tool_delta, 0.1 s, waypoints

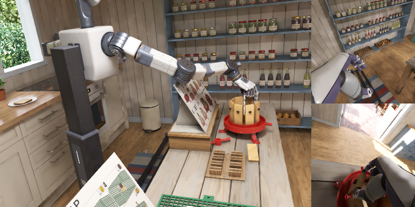R 485 551 1471, 13 98 14, 75 -1 -66, 30, tips 17 17 125, 15 79 126, 7 45 63, -10 43 56, -22 42 51. L -303 365 2052, 48 86 -15, -48 12 -87, 53, tips 15 -13 124, 24 -81 126, 7 -81 125, -10 -40 66, -21 -39 60. Base. Camera 744, -4 34 94, 99 11 0

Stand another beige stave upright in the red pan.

R503501486500500500506t497493500i500502500m500500500r500500500l500500500 L500500500500501500501t499500500i500500500m500500500r500500499l500500500 B500500501
